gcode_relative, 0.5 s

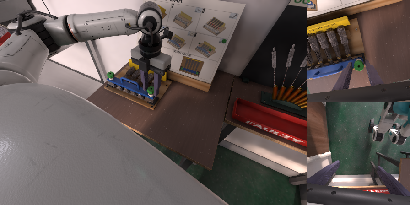R 330 -345 224, 0 0 -100, 0 100 0, 128. L 415 282 75, -1 0 -100, 7 -100 0, 43. Base. Head 38 52. Camera 130 46 459, 49 38 -78, 62 -79 0

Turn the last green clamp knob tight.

T2 G91 G1 X0.2 Y-0.2 Z0.1 A0.5 B0.1 C59.4 S42.6
